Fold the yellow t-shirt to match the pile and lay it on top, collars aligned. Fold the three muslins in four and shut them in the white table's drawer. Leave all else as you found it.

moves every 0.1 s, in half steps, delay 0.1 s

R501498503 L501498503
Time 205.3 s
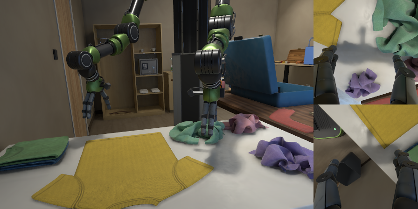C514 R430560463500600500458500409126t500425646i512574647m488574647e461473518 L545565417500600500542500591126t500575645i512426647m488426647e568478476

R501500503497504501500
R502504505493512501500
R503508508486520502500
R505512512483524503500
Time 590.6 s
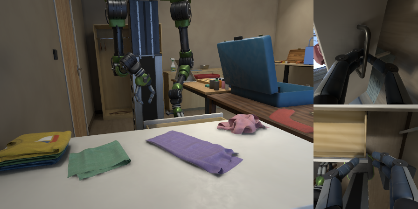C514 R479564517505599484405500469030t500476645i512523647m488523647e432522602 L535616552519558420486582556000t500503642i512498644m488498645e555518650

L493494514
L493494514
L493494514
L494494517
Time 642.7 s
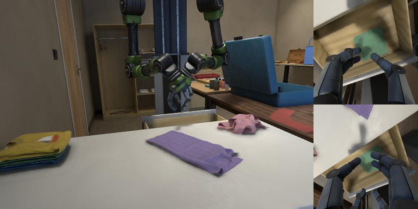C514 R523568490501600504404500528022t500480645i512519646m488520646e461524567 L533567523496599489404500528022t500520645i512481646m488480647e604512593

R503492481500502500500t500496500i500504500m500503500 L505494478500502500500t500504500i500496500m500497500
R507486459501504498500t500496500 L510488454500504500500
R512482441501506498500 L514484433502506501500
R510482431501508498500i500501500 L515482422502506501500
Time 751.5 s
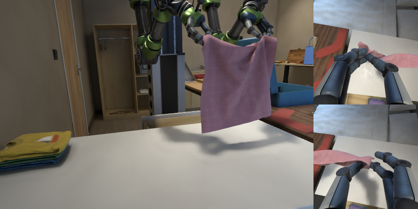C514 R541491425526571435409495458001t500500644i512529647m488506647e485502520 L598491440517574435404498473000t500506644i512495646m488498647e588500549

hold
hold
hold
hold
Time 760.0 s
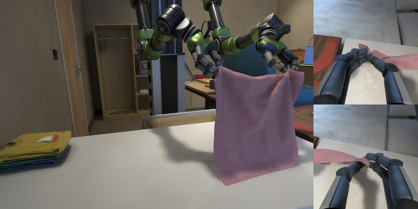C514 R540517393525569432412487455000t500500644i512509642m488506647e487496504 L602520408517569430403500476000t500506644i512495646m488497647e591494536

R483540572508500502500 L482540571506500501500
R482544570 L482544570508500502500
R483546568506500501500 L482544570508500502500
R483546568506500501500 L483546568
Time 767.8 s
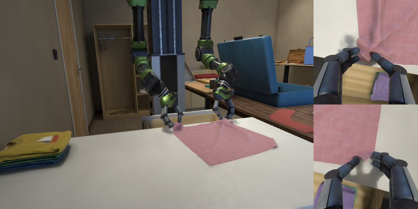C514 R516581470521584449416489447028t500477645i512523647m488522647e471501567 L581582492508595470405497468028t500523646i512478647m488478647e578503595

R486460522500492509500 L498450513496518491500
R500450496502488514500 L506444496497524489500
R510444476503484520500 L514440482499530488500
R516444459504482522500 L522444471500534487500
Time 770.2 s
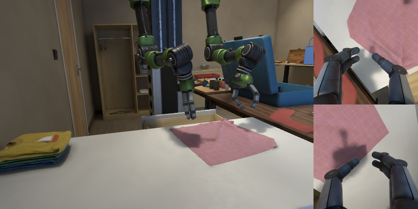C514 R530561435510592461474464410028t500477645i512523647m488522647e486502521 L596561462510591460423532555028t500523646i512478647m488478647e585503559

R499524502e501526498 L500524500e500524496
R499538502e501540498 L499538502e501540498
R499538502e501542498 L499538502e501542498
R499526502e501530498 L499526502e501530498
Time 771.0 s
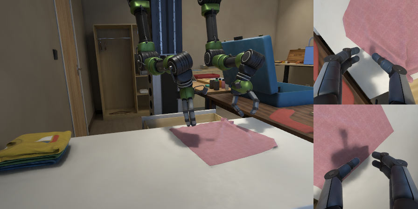C514 R530569435510592461473465410028t500477645i512523647m488522647e486509521 L596569462510591460423532555028t500523646i512478647m488478647e585510559

R497522496512484506500 L496522498516514499500
R497532492519478512500 L494530495523520498500
R497536489520476513500 L494536495526524498500
R497536489524476515500 L494536495528526498500
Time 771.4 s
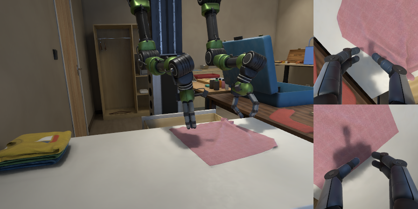C514 R530572435509594467482469407027t500477645i512522647m488521647e488508516 L596572461507594467427528562028t500523646i512478647m488478647e586509553

R496536494527476514500 L494536495530524499500
R497532496528476512500 L496532495530522502500
R497532496529480510500 L497532496532520503500
R497532496527484509500 L497532496529516504500
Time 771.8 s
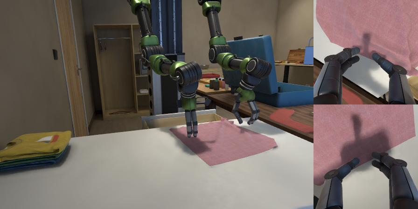C514 R530579433505599484498484401027t500477645i512522647m488521647e493502503 L595579460504599483438516577028t500523646i512478647m488478647e588504540

R499530497525488508500 L498530499527512505500
R499520502 L499520502
R498506504508498502500
L500500504502500501500
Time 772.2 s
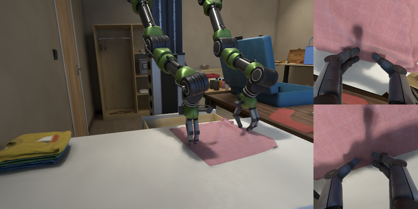C514 R529585432501600499507499400027t500477645i512522647m488521647e499492488 L595585460500600499444501583028t500523646i512478647m488478647e590495525

R498496504500500500500
hold
hold
hold
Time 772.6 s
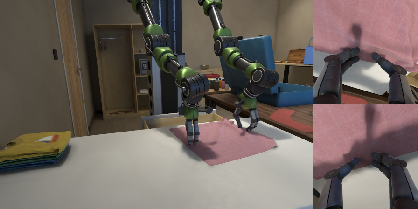C514 R529585433500600500507500400027t500477645i512522647m488521647e500491487 L595585460500600500444500583028t500523646i512478647m488478647e591495524

hold
hold
hold
L499496502
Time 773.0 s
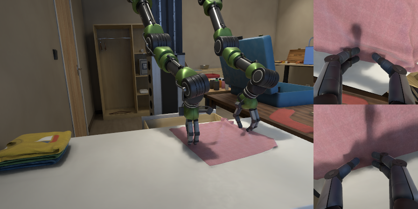C514 R529585432500600500507500400027t500477645i512522647m488521647e500491487 L595585460500600500444500583028t500523646i512478647m488478647e591495524

hold
hold
hold
hold
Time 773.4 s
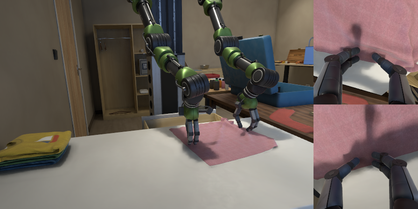C514 R529585433500600500507500400027t500477645i512522647m488521647e500491487 L595585460500600500444500583028t500523646i512478647m488478647e591494524

R500500504 L500500504
R500502504 L500502504
R500504504 L498506504
R499504502 L499506502
R499506502 L499504502
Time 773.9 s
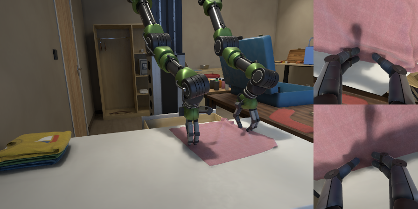C514 R529586433500600500507500400027t500477645i512522647m488521647e500490487 L595585460500600500444500583028t500523646i512478647m488478647e591494524

R499506502 L499504502
R498506504m500501500 L501504503
Rt500501500
hold
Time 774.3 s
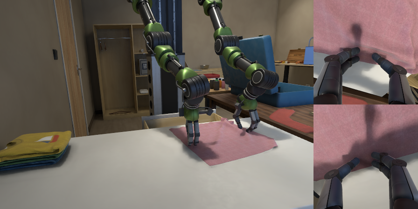C514 R529586433500600500507500400027t500477645i512521647m488521646e501489485 L595586460500600500444500583028t500523646i512478647m488478647e591493522

L499504502
Lt500499500
hold
Rm500502501
Rt500504500i500496500m500497500 Lt500495500i500504500m500504500
R498504504i500495500m500496500 Li500505500m500505500
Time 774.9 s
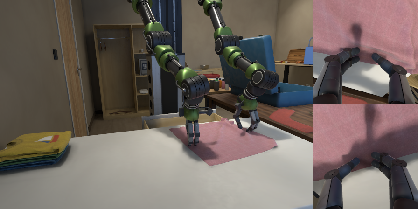C514 R529586433501600500507500400027t500477645i512521647m488521646e501489485 L595586460500600500444500583027t500523646i512479647m488479647e591493522

Rt500504500 Lt500495500i500505500
Rt500504500i500495500m500496500 Lt500495500i500505500m500505500
R497502505t500504500i500495500m500496500 Lt500495500i500505500m500504500
Rt500504500 Lt500495500i500505500m500504500
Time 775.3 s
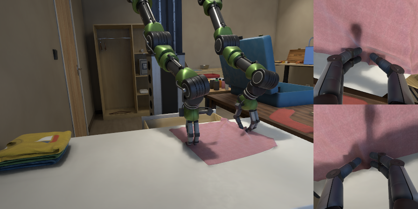C514 R529586432501600500507500400018t500482645i512516646m488517646e501489485 L595586460500600500444500583016t500517645i512484647m488483646e591493522

Rt500504500i500496500m500496500 Lt500495500i500505500m500504500
R498504504t500504501i500496501m500496501 Lt500496500i500505500m500505500
Ri500496501 Lt500496500i500505500
Rt500504500i500495500m500496500 Lt500496500i500505500m500504500
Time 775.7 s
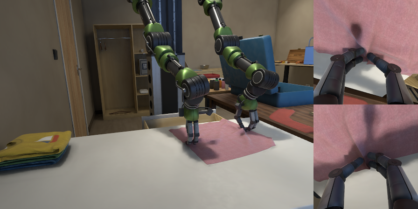C514 R529586432501600500507500400008t500486645i512511646m488512646e501489485 L595586460500600500444500583005t500511645i512489647m488488646e591493522

Rt500505500i500494500m500495500 Lt500496500i500505500m500505500
Rt500505500i500495500m500495500 L500504504t500495500i500505500
R498502504t500504500i500495500m500496500 Lt500495500i500505500m500505500
Rt500504500i500495500m500496500 Lt500500499i500506500m500505500
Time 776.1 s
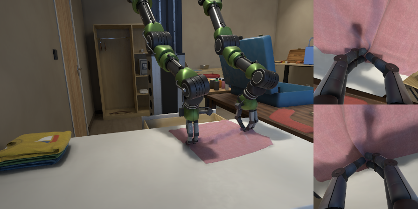C514 R529586432501600500507500400000t500492645i512505647m488507646e501489485 L595586460500600500444500583000t500508646i512494647m488492647e591493522

Rt500499500m500495500 Lt500501500i500501500m500505500
Ri500499500m500495500 Li500501499m500506499
Rt500505498i500495498m500496498 Lt500489496i500508496m500506497
Rt500515493i500489494m500491495 Lt500481491i500515493m500512493
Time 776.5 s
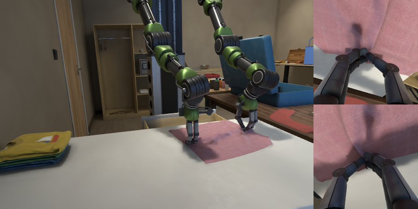C514 R529586432501600500507500400000t500490646i512504647m488504647e501489485 L595586459500600500444500583000t500509646i512495647m488496647e591493522

R498504508t500523488i500482491m500485492 L499504506t500475485i500521489m500518489
Rt500525486i500481489m500482490 Li500520489m500518490
Lt500477486m500517491
hold
R498504504
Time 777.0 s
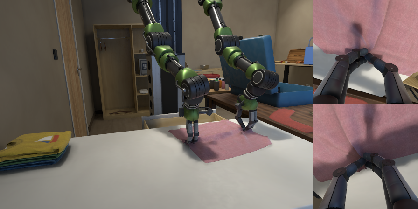C514 R529586432500600500507500400000t500493645i512502646m488504646e501489486 L595586460500600500444500583000t500506645i512496646m488497646e591493522

hold
L498504504
hold
hold
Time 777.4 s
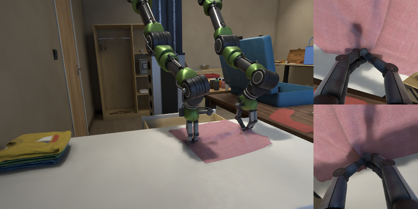C514 R529586432500600500507500400000t500493645i512502646m488504646e501489485 L595586460500600500444500583000t500506645i512496646m488497646e591493522

Li500519490
hold
hold
R499502506
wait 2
R498504504
hold
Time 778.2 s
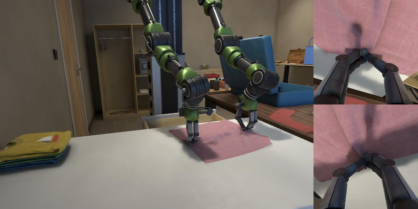C514 R529586432500600500507500400000t500493645i512502646m488504646e501489485 L595586460500600500444500583000t500506645i512496646m488497646e591493522

hold
hold
hold
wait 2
R497490505492502498500 L499492506490500497500
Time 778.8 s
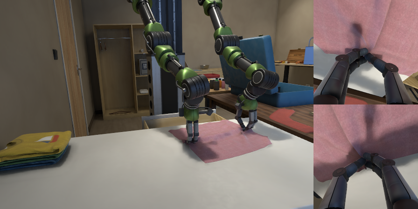C514 R529586432500600500507500400000t500493645i512502646m488504646e501489485 L595586460500600500444500583000t500506645i512496646m488497646e591493522

R496476507482502495500 L498478508482500495500
R495464511476504494500 L497464510476498494500
R495456511474504494500 L499456511474496494500
R495458509472506493500 L500458509471494494500
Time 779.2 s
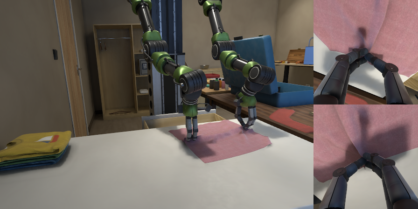C514 R529582433503599490506490401000t500493645i512502646m488504646e496498496 L595582460503599490444510582000t500506645i512496646m488497646e589500532

R496460507472506493500 L501460507471494494500
R497462505473508491500 L503462504471494494500
R497462505473508491500 L504464502473492495500
R498474504 L501474503481494497500
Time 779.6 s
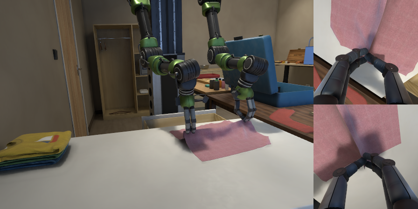C514 R528575433507596473501473404000t500493645i512502646m488504646e491505509 L595575460507596473441526577000t500506645i512497646m488497646e587506546

R498486504490502497500
hold
L500500500
hold
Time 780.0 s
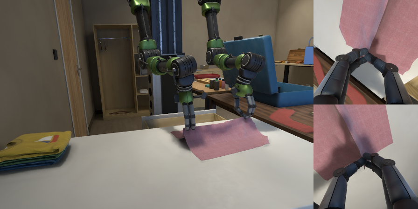C514 R528572434508594467498467406000t500493645i512502646m488504646e489507514 L595573461508594467440531574000t500506645i512497646m488497646e586508551

hold
hold
R500482504493502496500 L501482503492498498500
R500464504485504495500 L502464501484496496500
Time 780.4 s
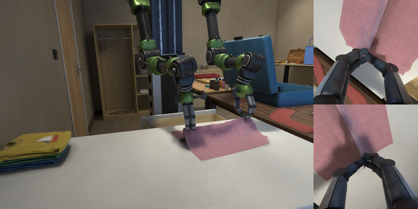C514 R528572433508594467498467406000t500493645i512502646m488504646e489507514 L595573460508594467440531574000t500506645i512497646m488497646e586508551

R500450504479508492500 L503450499477496497500
R499446502476508490500 L504446497475496496500
R500444500474508489500 L505444494472494497500
R500442500474508489500 L506440492472494497500
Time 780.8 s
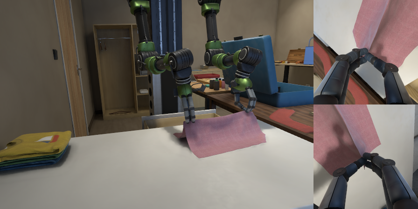C514 R528564433512589455492456411000t500493645i512502646m488503646e486509521 L596564460511589455439542567000t500506645i512497646m488498646e585510557

R501438498476510490500 L506436488472494497500
R502434496479510489500 L507434486475494496500
R502428492480508490500 L509428482479496498500
R503424490483506489500 L510424480481496497500
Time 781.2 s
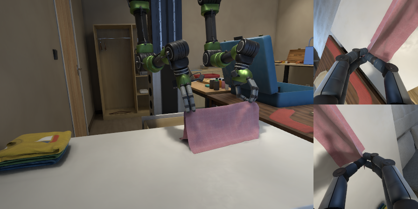C514 R529553432514580442484444419000t500493645i512502646m488503646e483511528 L597553457515580442437553557000t500506645i512497646m488498646e584511563

R503428486485506490500 L511428474483496498500
R505438482485506490500 L510440471483496498500
R507458477489504495500 L511458465489500499500
R508474471 L512474459495502497500
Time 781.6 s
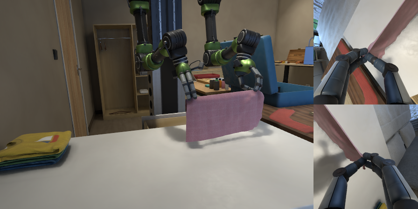C514 R530540429517574434478438425000t500494645i512502646m488503646e482511529 L599540452517573434437559550000t500506645i512497646m488498645e584511562

R509486464 L516484452499504497500
R510490458501498503500 L516490447502504496500
R513492453 L515492445502504496500
R513494448501498503500 L514494442505504496500
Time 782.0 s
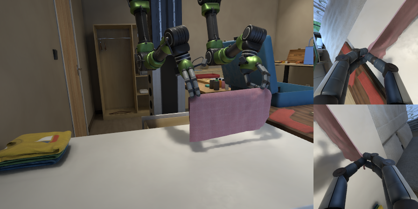C514 R532538422516573434478437425000t500494645i512502646m488503646e485510524 L602538442516573433439561551000t500506645i512497646m488498645e586509554

R513496448501498503500 L516494443
R511496452501498503500 L514494446504504497500
R507496470 L509496464
R502496487
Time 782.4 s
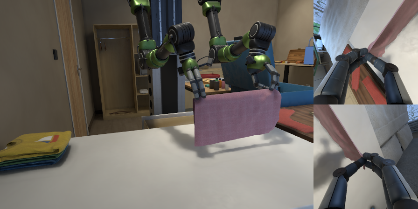C514 R534537413516574435480438425000t500494645i512502646m488503646e488507514 L605537432516574435441560554000t500506645i512497646m488498645e588505543

R500496500500500500500
hold
hold
hold
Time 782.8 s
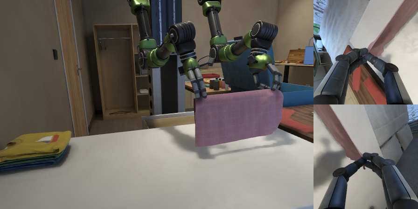C514 R534537412516574435480438424000t500494645i512502646m488503646e489506512 L605537431516574435442560554000t500506645i512497646m488498645e589504541

hold
hold
hold
hold
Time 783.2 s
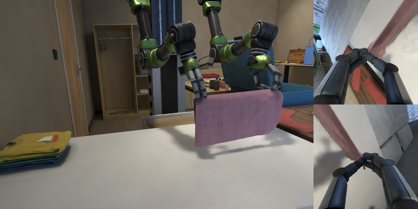C514 R534537412516574435480438424000t500494645i512502646m488503646e489506512 L605537431516574435442560554000t500506645i512497646m488498645e589504541

hold
hold
hold
L500500504
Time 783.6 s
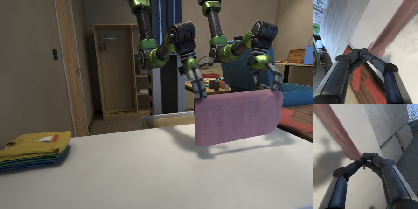C514 R534537412516574435480438424000t500494645i512502646m488503646e489506512 L605537431516574435442560554000t500506645i512497646m488498645e589504541

hold
hold
L499498502
hold
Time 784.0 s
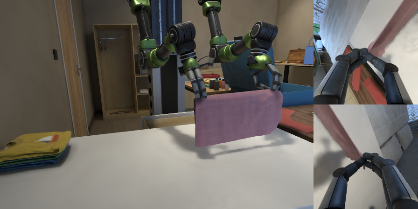C514 R534537412516574435480438424000t500494645i512502646m488503646e489506512 L605537431516574435442560554000t500506645i512497646m488498645e589504541

hold
hold
hold
hold
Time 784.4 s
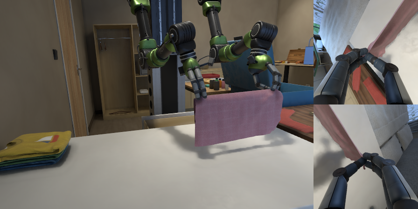C514 R534537412516574435480438424000t500494645i512502646m488503646e489506512 L605537431516574435442560554000t500506645i512497646m488498645e589504541

R498514504502498501500 L500514504501502498500
R496530507504498502500 L500530504504504497500
R496542512504496505500 L498540508505506496500
R495542515 L497538510505506494500
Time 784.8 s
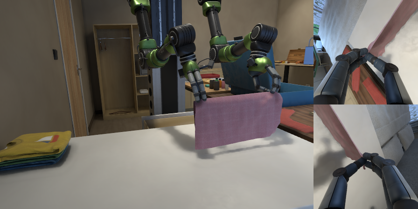C514 R534541413516575436481439423000t500494645i512502646m488503646e489506513 L605541431516575436443560556000t500506645i512497646m488498646e589504541

R494536521503496504500 L495536518506506496500
R493532528504498502500 L494532524505504498500
R492528538 L491528536
R489524548504500502500 L490524546503500499500
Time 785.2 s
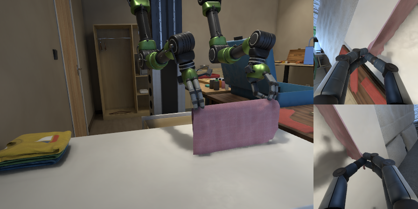C514 R533547416516577438484440422000t500494645i512502646m488503646e488507515 L604547434515577438446559560000t500506645i512497646m488498646e588505542

R486520554 L488520554503500499500
R485516555 L487516556
R486514558502500501500 L486514558502500501500
R486512558504500500500 L486512558504500502500
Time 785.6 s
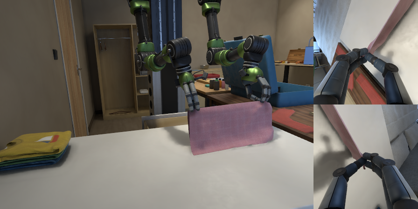C514 R531551425515578439485441421000t500494645i512502646m488503646e485510523 L602551444516578439446559561000t500506645i512497646m488498646e587508550

R486514558 L486514558
R484518557504500500500 L486518558504500500500
R485524555504500502500 L485524555504500500500
R485528555505500503500 L486528554504500500500
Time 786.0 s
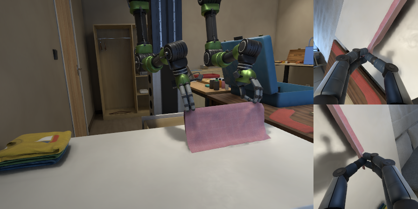C514 R528554436515579441485443419000t500494645i512502646m488503646e482511531 L599554454515579441446557562000t500506645i512497646m488498646e585510559

R486534554 L487534552506500501500
R487536552506500501500 L487536552
R488538550506500501500 L487538552505500503500
R488538550506500501500 L487538552505500503500
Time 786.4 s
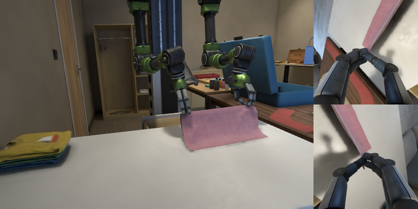C514 R526560445514581444485445418000t500494645i512502646m488503646e478512539 L597560463515581443446555564000t500506645i512497646m488498646e583511567

R488538550506500501500 L488538550508500502500
R486536549508500502500 L489536548508500502500
R488536546508500502500 L490536546508500502500
R489536544508500502500 L488536546508500502500
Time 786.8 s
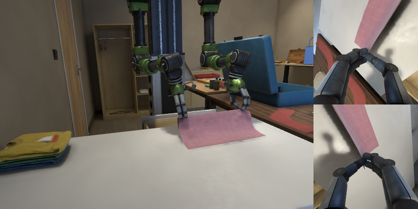C514 R524567454513584447486449415000t500494645i512502646m488503646e475512545 L595567472513584447445551566000t500506645i512497646m488498646e582512574

R489536544508500502500 L489536544508500502500
R489534544508500502500 L490534542508500502500
R490532542508500502500 L490532542508500502500
R491530540508500502500 L491528540508500502500
